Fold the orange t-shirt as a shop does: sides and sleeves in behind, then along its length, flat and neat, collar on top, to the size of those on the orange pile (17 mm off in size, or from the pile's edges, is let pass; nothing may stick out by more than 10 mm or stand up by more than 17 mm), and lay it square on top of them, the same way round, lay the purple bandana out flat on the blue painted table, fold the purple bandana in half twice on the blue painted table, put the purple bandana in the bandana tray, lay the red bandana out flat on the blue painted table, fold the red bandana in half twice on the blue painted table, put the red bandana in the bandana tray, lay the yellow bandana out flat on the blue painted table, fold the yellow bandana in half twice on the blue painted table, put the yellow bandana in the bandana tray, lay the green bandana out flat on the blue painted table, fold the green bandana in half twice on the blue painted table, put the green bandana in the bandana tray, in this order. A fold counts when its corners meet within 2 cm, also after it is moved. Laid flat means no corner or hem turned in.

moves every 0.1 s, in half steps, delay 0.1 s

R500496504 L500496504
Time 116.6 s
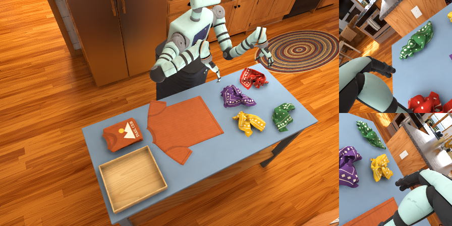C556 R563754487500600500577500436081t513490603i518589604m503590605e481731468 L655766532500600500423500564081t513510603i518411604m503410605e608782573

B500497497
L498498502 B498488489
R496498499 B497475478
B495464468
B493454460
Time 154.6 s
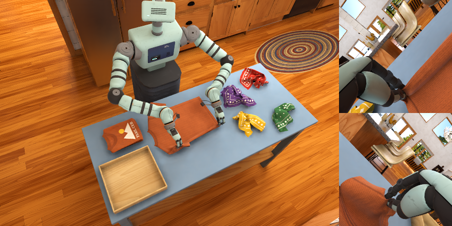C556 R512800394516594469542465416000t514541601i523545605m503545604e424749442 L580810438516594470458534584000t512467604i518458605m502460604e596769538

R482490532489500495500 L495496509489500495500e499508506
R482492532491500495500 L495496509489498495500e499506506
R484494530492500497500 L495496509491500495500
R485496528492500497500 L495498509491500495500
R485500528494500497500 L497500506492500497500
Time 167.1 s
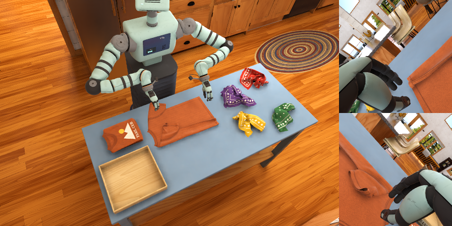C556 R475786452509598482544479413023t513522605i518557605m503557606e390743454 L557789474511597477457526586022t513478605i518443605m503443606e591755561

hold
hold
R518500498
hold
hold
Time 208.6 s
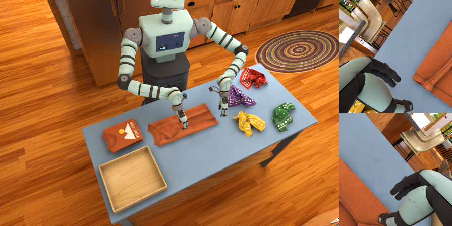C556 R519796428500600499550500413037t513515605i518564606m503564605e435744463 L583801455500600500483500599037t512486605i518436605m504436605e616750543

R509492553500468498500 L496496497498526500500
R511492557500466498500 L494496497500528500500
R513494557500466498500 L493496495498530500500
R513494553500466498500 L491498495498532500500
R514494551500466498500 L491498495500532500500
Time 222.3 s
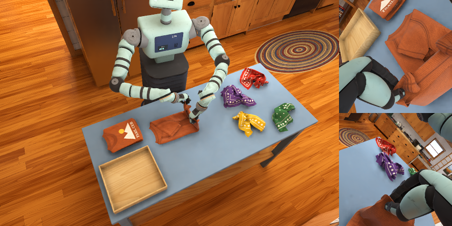C556 R524788462524596511591473532001t514535603i516549605m504548605e422752466 L538788430528596507583472549001t513464602i514450604m503451604e577738503

R516496512 L518496512 B501491499
R518498512t502523488i501482492 L518498512 B501491499
R520498512m501490495 L520498512 B501490498
R522496511 L522496513 B502489498
R522496513500498500500 L524496515e522496511 B502488498
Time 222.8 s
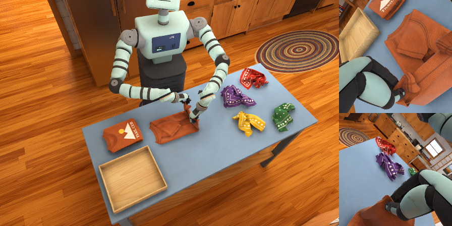C556 R524788462524596511591474531001t513535603i513549605m503548605e422752463 L539788430528596508583472549001t513464602i514450604m503451604e577738503

R524498515 L524498515500498500500e522496511 B502488498
R524496517 L526496517e522500513 B502487498
R526496517 L528496517e522502513 B502487498
R526498517 L526496517e522500515 B502486498
R528498517 L529498519 B503485498
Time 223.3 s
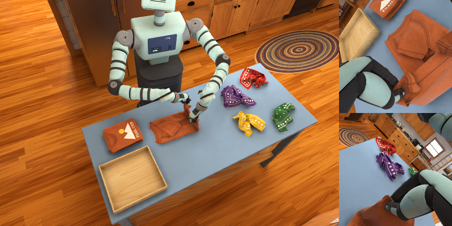C556 R524788462524596511591474531001t513535603i514549605m503548605e421752460 L539788430528596508583472549001t513464602i514450604m503451604e577737502

R530496516500498498500 L531498518500498500500 B503485498
R528496517 L531498518 B502485498
R531496518 L532496518 B502484498
R531496520e532490498 L533496520 B503484497
R531496520e534492500 L533496520 B503484497
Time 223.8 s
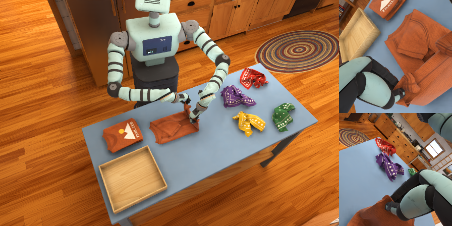C556 R524788462524596512591473532001t513535603i514549605m503548605e421752456 L539788431527596508583472549001t513464602i514450604m503451604e577737503

R531498518500498500500 L532496518500498500500 B503484497
R532498518 L532498518 B503483498
R532496518 L533498520 B503483498
R531496518 L533496520 B502483498
R529496521 L533496520502498500500 B502484497
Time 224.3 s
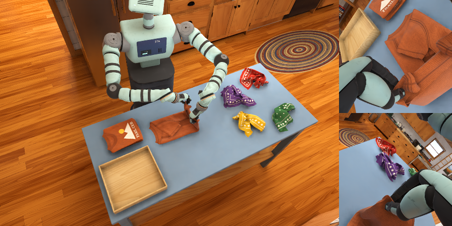C556 R524788462524596512591473531001t513535603i514549605m503548605e420751453 L539788430527596508583473549001t513464602i514450604m503451604e575737504

R531496520 L533496520 B503484497
R531496520498498500500 L532496518 B503484497
R530498516 L530498516 B502484498
R528498517 L529498519500498500500 B502484498
R527496519500500498500 L529496521 B503484498
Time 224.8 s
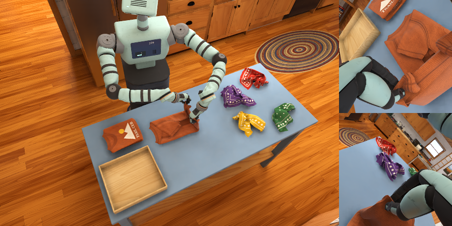C556 R524788462524596511591474532001t513535603i514549605m503548605e420751452 L539788430527596508583472549001t513464602i514450604m503451604e572737505

R526496517 L529494519 B503485498
R526496515 L528496515 B502486498
R526496515500498500500 L528498515 B502486497
R524496517 L526496517500498498500 B502487498
R522496515 L522496515 B502487498
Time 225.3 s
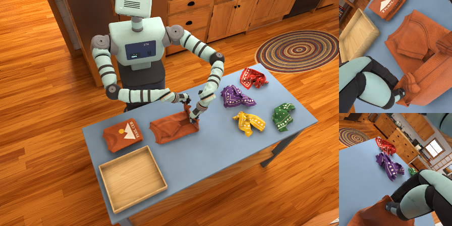C556 R524788462524596511591474532001t513535603i514549605m503548605e420750451 L539788431527596508583472548001t513464602i514450604m503451604e568737506

R522496513 L522498513 B502488498
R520496514 L520496514 B502489498
R518496512 L520496512 B502489498
R516496512 L518496512 B502490499
R513496510 L513496510500498500500 B501491499
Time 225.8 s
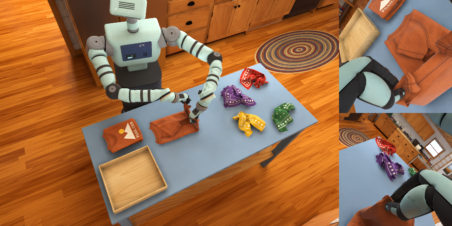C556 R524788462524596511591474531001t513535603i514549605m503548605e420750451 L539788430528596508583472549001t513464602i514450604m503451604e565736506

R513496510 L513496510 B501492499
R511496511 L513496510 B501493499
R509498509500498500500 L511496509 B501494499
R509498505 L509498507 B501495499
R507496505 L507498505 B501496499
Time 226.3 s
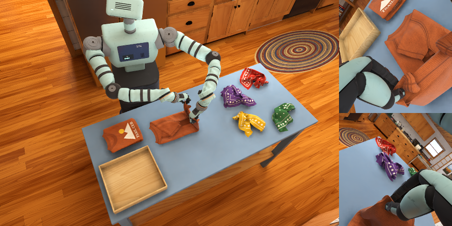C556 R524788462524596511591474531001t513535603i514549605m503548605e420750452 L539788431528596508583472549001t513464602i514450604m503451604e562736507

R503496506 L505496505 B501497500
R500496504 B500498500
R500496504 B500499500
R499496504 L498496502
hold
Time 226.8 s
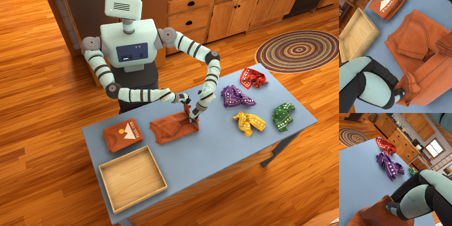C556 R524788462524596511591474531001t513535603i514549605m503548605e420750452 L538788431528596508583472549001t513464602i514450604m503451604e562736507

hold
hold
hold
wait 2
R494496501 L494496501
R490498499500500498500 L490498499500500498500
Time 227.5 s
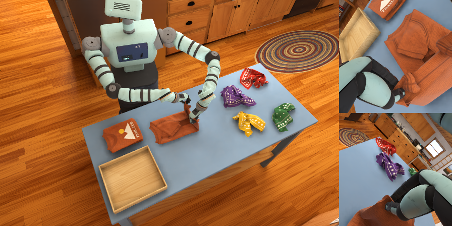C556 R524788462524596511591474531001t513535603i514549605m503548605e420750452 L539788431528596508583472549001t513464602i514450604m503451604e562736507

R483498496501500496500 L485498496501500496500
R479498493 L479498493501500494500
R475500491503500496500 L473498491501500492500
R470500490503500494500 L470500490503500490500
R469500490503500494500 L466500488503500490500
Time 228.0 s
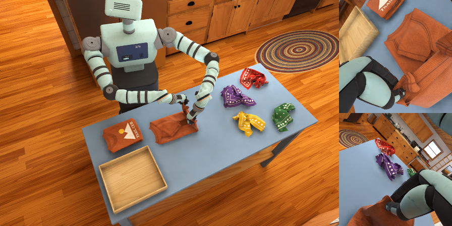C556 R520788460527596513590471531001t513535603i514549605m503548605e415752450 L535788429532594509581468549001t513464602i514450604m503451604e560736504

R466502488503500494500 L464500488503500490500
R464502486503500494500 L464502488503500490500
R464502486503500494500 L464502486503500490500
R464502488503500494500 L462502487503500490500
R466502488503500494500 L464502488502500488500
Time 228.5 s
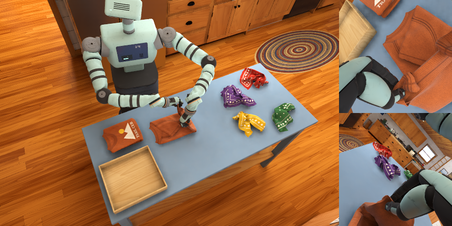C556 R511789456533593516588464530001t513535603i514549605m503548605e405757448 L526789425541590512578459548001t513464602i514450604m503451604e554735496

R469504490503500496500 L467502490502500488500
R471504492501498496500 L470502490503500490500
R473506491501498496500 L472504489503500492500
R475508491503500496500 L473506491503500492500
R472510489503500496500 L473510491503498490500
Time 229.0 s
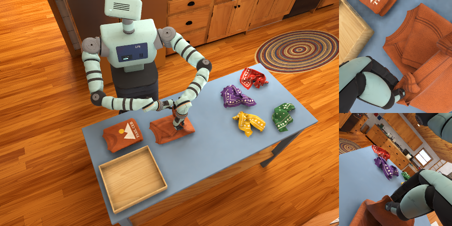C556 R504791453537591518586459530001t513535603i514549605m503548605e396762448 L518791421550585515573449546001t513464602i514450604m503451604e547735488

R473514491501500496500 L471514492502498488500
R473516491501500496500 L471516492502500488500
R473516491501500496500 L473516491503500490500
R473518491501500496500 L473518491503498490500
R475520491501500496500 L473520491503498490500
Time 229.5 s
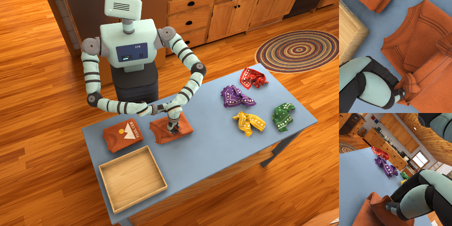C556 R497796450541589520585455529001t513535603i514549605m503548605e389768450 L511796418558579518567441545001t513464602i514450604m503451604e538737481

R477518493503500496500 L477518493503498490500
R479516495501500496500 L479516495503500490500
R481514496 L481514494501500492500
R485510496502500498500 L485510496501500494500
R490506497 L490506499501500496500
